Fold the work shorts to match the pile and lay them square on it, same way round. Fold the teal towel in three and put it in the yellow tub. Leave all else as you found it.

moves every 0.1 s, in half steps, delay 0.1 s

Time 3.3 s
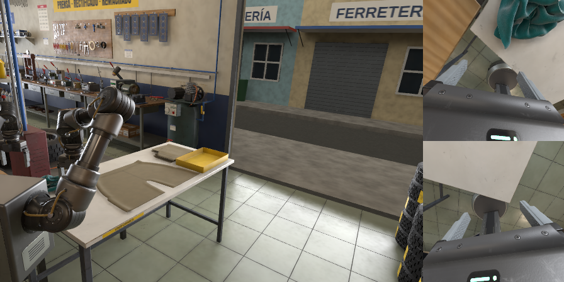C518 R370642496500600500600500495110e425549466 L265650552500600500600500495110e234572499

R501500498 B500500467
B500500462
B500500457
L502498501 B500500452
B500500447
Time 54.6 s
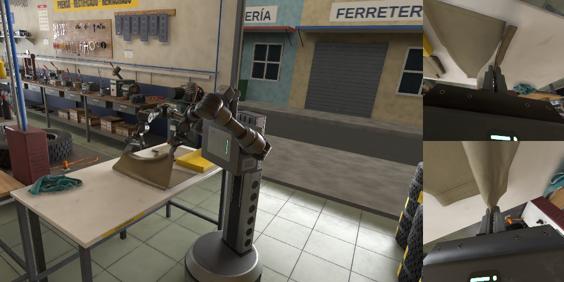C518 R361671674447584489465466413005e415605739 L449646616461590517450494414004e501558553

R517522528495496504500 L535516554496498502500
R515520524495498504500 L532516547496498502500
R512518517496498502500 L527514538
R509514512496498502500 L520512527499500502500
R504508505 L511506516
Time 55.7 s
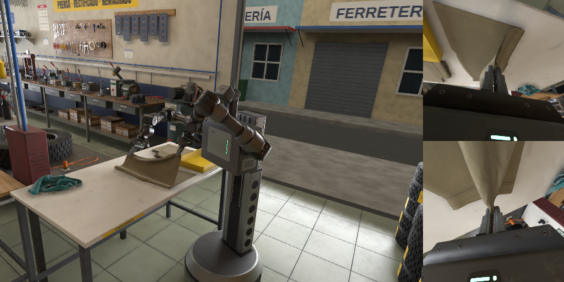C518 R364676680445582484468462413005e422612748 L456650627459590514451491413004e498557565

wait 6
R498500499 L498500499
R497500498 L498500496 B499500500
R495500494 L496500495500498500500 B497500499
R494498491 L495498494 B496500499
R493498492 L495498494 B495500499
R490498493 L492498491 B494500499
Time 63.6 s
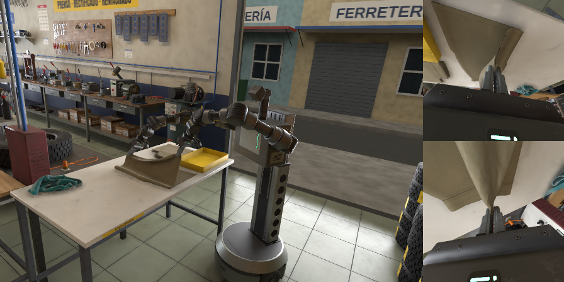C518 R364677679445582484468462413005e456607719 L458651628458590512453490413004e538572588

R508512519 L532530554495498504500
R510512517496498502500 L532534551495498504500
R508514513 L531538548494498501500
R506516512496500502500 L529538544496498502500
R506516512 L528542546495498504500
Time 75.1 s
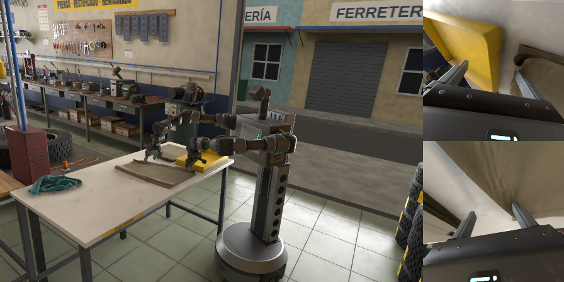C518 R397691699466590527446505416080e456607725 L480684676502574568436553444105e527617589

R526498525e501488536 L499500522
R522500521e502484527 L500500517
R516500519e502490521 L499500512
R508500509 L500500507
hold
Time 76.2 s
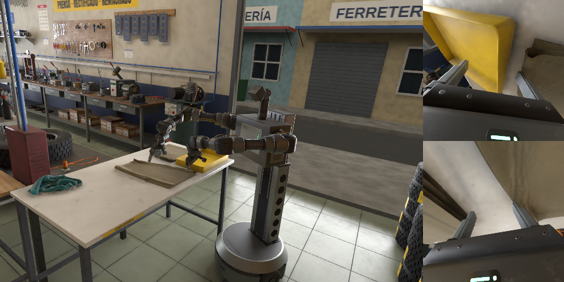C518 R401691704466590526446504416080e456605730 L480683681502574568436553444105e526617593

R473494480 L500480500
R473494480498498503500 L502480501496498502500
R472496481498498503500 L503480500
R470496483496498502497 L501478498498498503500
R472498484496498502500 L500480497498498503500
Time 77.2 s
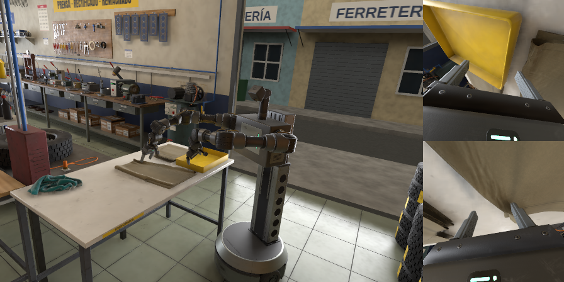C518 R387690696463591521448499415074e457608717 L479674681496578563436547439102e526608592

R468502489 L498482493496498502500
R468502493499500504500 L496482492496496502497
R468502496498500503500 L495482494495496504500
R469504502 L494480491494496505500
R466504505500500503500 L493478490492496504500
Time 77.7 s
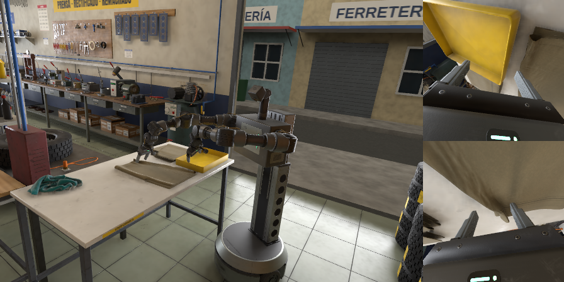C518 R380691694462590520448497414071e458613707 L478670679493580560437543435099e527604592

R466506509e518544439 L488476486491496506496
R467506510502500504500e516542449 L484478485491496506500
R472502511e512536467 L482478484490496507500
R482500514e503516492 L482482484490494507500
R494502518e498496516 L482482484490494507495
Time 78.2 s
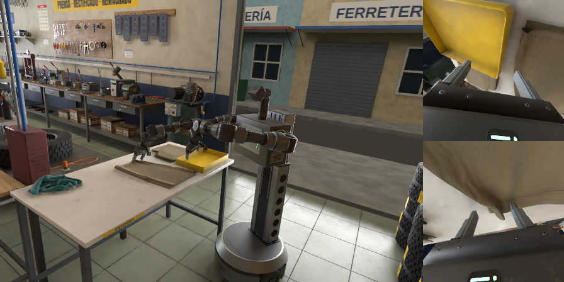C518 R372692696460589521448497414071e461622697 L475664676487584553437535430095e527597593

R507502528e484474545 L483486482490494507500
R515502534e480462573 L483488482488494506500
R518498536e481462586 L480490483487492508500
R519498532501500498500 L478488483487492508497
R518502526 L479490482488494509500
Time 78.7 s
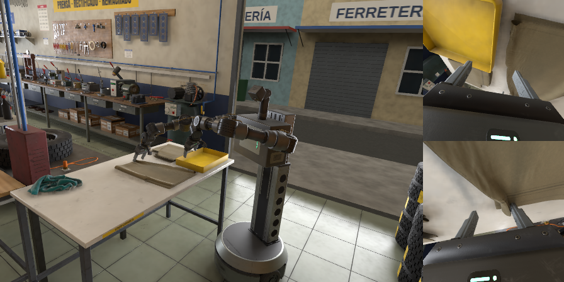C518 R374692703460589521448497414071e457615712 L471661672480587544440524424087e528591596

R514506518504502498500 L480490483490494507500
R509510512504502498500 L485494486492496504500
R504512505 L490496493495496504500
R502510504
hold
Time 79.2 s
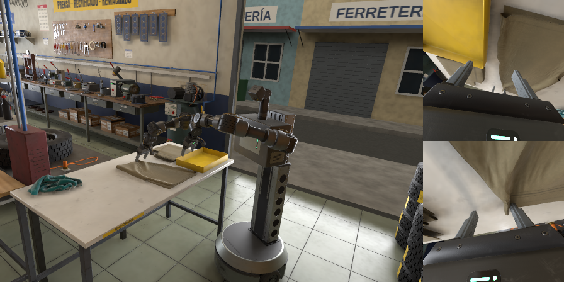C518 R376694706461589523448499415071e457615715 L467660669474589537442516420087e528589598

hold
hold
R502486501
R503466500
R506442499
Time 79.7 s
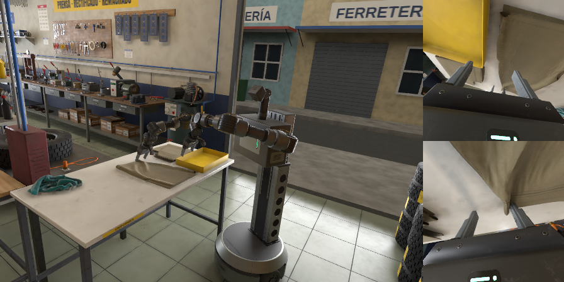C518 R377691706461589523448499415071e457613716 L467660669474589537442516420087e528589598

R511428496501500498500
R520418490500500497500
R530418487498500496500
R538422483
R543428482498502496500
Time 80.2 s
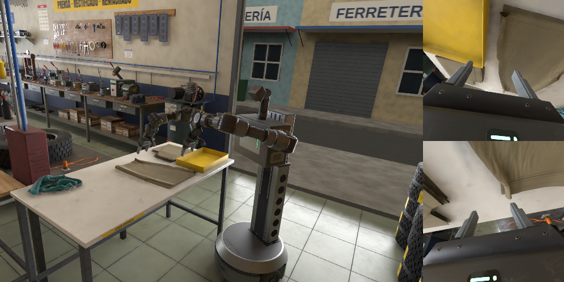C518 R382674704462590523448499415071e457600721 L467660668474589537442516420087e528589598

R548438479498500496500e510444520
R552444477498500496500e514438518
R560450477499500494500e518434516
R565456476498500493500e518440516
R566464475e518446513
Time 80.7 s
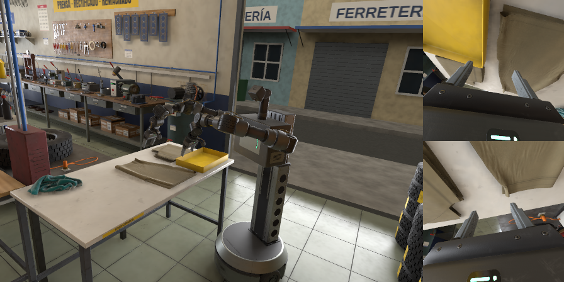C518 R394661699465591521448500415071e460586725 L467660668474589537442516420087e528589598

R564472475496500495500e516454509
R554482478e516458505
R542488484498502496500e514468501
R524494491e508480499
hold
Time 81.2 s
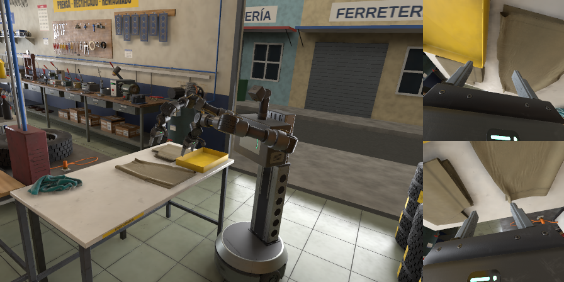C518 R406656694468592520447500415071e464577727 L467660668474589537442516420087e528589598

hold
hold
hold
B503500500
B512500500
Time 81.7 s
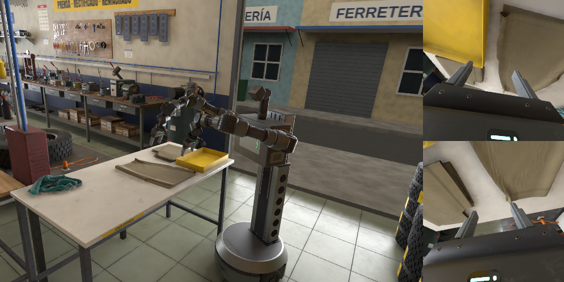C518 R406656694468593520447500415071e464577727 L467660668474589537442516420087e528589598

B525500500
B539500500
B550500500
B559500500
B565500499
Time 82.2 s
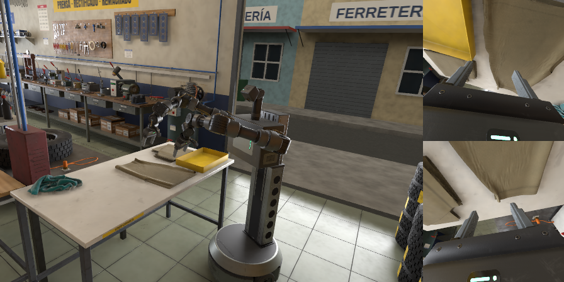C518 R388656684468593520447500415071e446577716 L449660658474589537442516420087e511589588

B567500499
B566500499
B561500500
B555500500
B544500500
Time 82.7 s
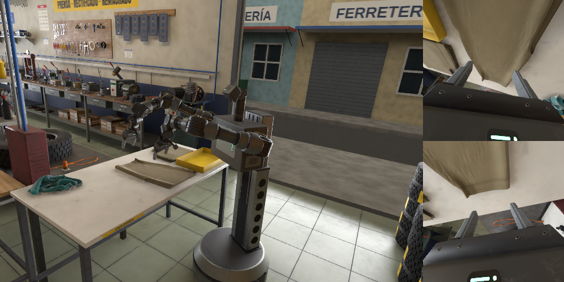C518 R360657667468593520447500415071e419577700 L421660641474589537442516420087e483589571

B533500500
B518500500
B506500497
L506496502499500502500 B500500487
B499500472
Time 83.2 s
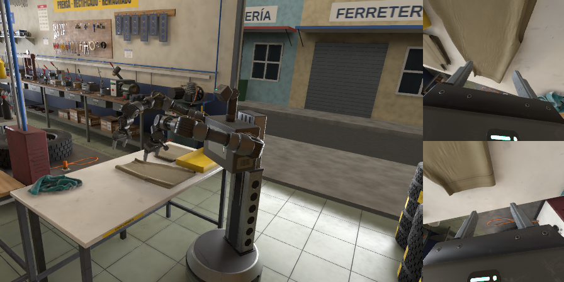C518 R353656665468593520446500416071e411577697 L414660638474589538441516421087e474589567

R499500504 L500500503 B500500455
R496504505 L496502505 B500500442
R498502506 B500500432
R504498505 B500500427
B500500424
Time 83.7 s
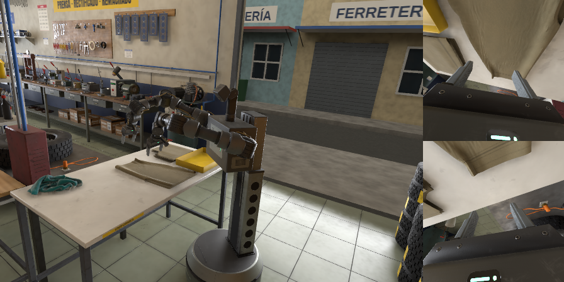C518 R361657705473593526430500429071e424577724 L414660666482589542426516435087e459589584

B500500427
L500500500 B500500432
R498500499 B500500440
L500500500 B500500453
R500498497 B500500467
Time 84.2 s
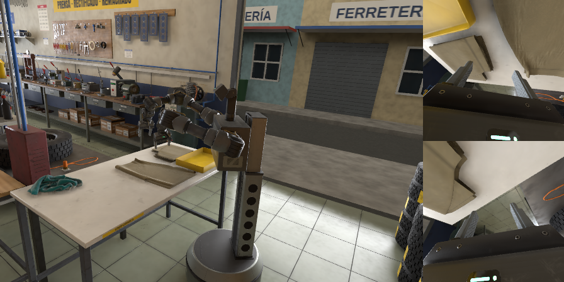C518 R378656746480593531415500447071e445577750 L422660696492589544413516453087e447588606

R499498494 L499498494 B500500483
R498498493 L498500493
R498500493 L498500493
hold
hold
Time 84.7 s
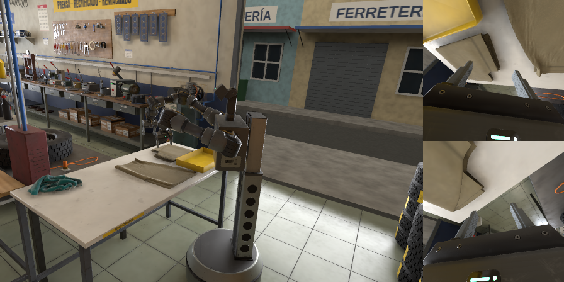C518 R381656750481593532414500449071e447577752 L423660699494589545412516456087e445589608

hold
R507500490498504499500 L498500493498492499500
R514500481497508500500 L495500484498484496497
R524500465494512501500e502486491 L492500471498476493500
R530500460494516501500e504480488 L491502466499470492500
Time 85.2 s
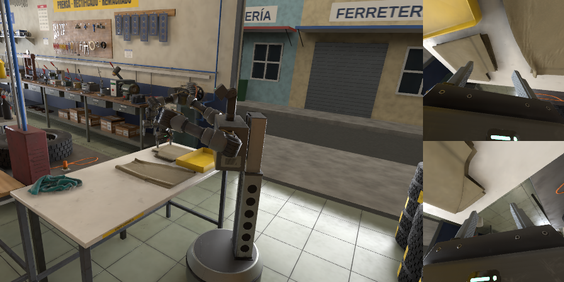C518 R383657747482593532412499453071e447576752 L422660696492590543416517448084e445589607

R534502455493518500500e502484487 L490502463496466492500
R532504454493520500500e500492490 L492502461496464492500
R532504454493520500500e501488488 L490504463494464491500
R534506455493518500500e501482486 L489504462497464490497
R535506454493518500500e502484487 L490506463497464490497
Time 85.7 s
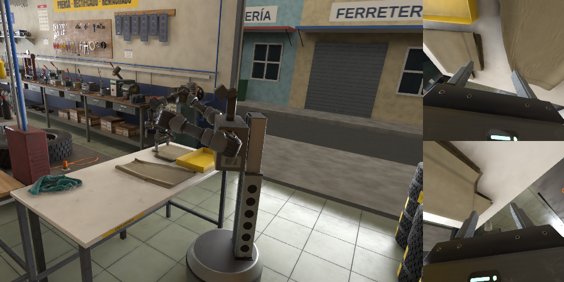C518 R391657736487595529406497467071e448572749 L420661688487592538436521426084e444589602

R532506454493518500500 L490506460497464490500
R532506454493518500500 L492506461494464491500
R531506456493518500500e499494492 L489506462494466491500
R534508455493520500500e500492490 L490508463494466491500
R534508455493520500500 L490508463497464490500
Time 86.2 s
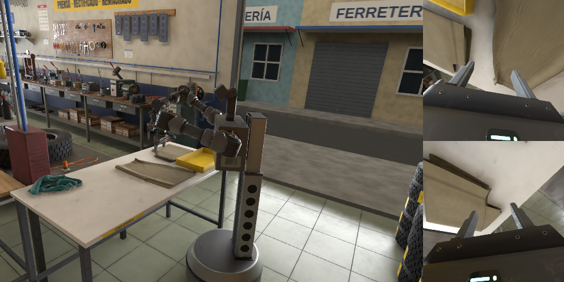C518 R399659726490596525402495482071e448570746 L418662679484594530461522411081e443589598

R533510452493518500500 L492508461497464490500
R533510452493518500500e497496490 L492508461496464492497
R532512454493518500500e498496489 L492510461494466491500e500490490
R534512455493518500500e497498490 L492510461494466491500e503484492
R534514455491518498500 L492510461496464492500e502490491
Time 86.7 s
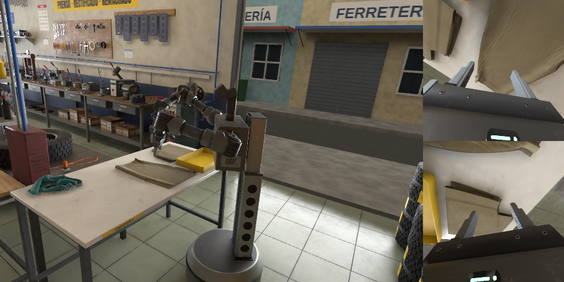C518 R407662715494598521400494497071e447570744 L416665669483596523490521403078e442589595

R532514454491518498500 L493512462496464492500e498500489
R532516454493520500500 L492516461497464490500e500496490
R530518453493518500500 L492516461497464490500e502490491
R533518452492518501500 L492514461497464490500e500494493
R533516452492518501500 L493512462494466491497e499500492
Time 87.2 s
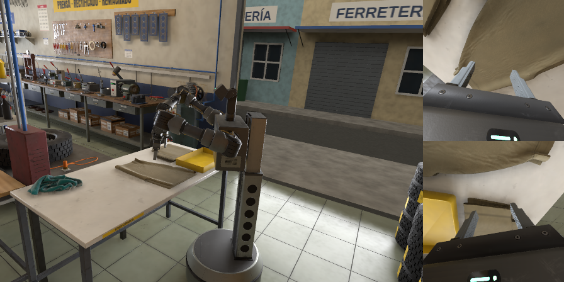C518 R414666704497599515401495513071e445572742 L414668660485598515521518404078e442588593

R535516454493520500500 L492514461494466491500e499502492
R534518451493520500500 L491514458496464492500e502492491
R538518446493518500500 L489514454497464490500e501494486
R540516440493518500500 L490514453497464490500e499500482
R540518440493518500500 L492516451496464489500e498502483
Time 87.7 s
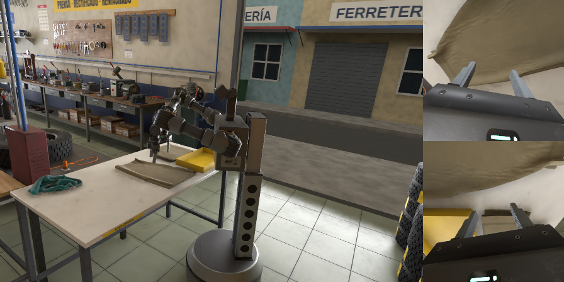C518 R423670692498599510404496529071e442575738 L412671650489599508549513414075e442587590

R540520440493518500500 L492516451496464492500e499496484
R539522444493518500500 L490516453496466492500e498500486
R538522446491518498500 L492518457496466492497e496510485
R532524454493518500500 L493520462496466489500e496516489
R527526460493518500500 L494524468496464489500e496514495
